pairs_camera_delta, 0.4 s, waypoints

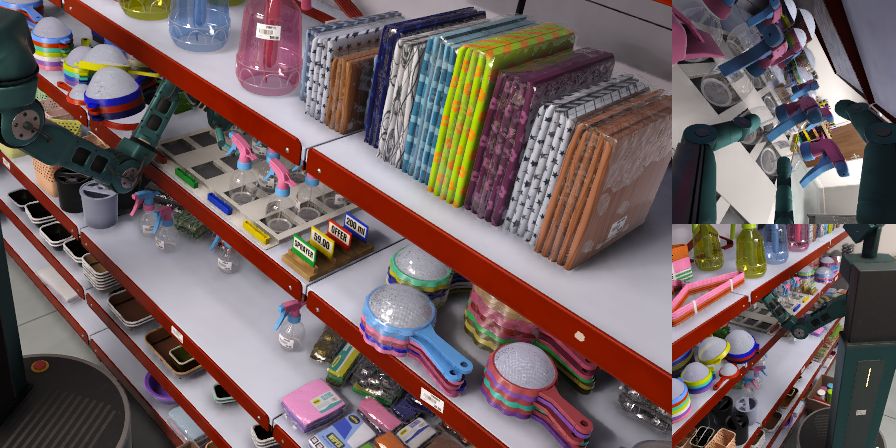R -193 -199 1769, 68 64 -37, -45 -3 -89, 86, tips 0 -40 152, 63 37 152, -36 21 152. Base. Camera 1315, 12 -82 -56

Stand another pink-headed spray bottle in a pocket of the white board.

position x=-75 y=+16 z=-20 rotation rx=-2.3 ry=+0.3 rz=-3.6 grip=+1 thumb thumb_x=+0 thumb_y=+0 thumb_z=+0 index index_x=+1 index_y=+0 index_z=+0 middle middle_x=+0 middle_y=+0 middle_z=+0 | base forward=+0 left=+0 turn_left=+0.0
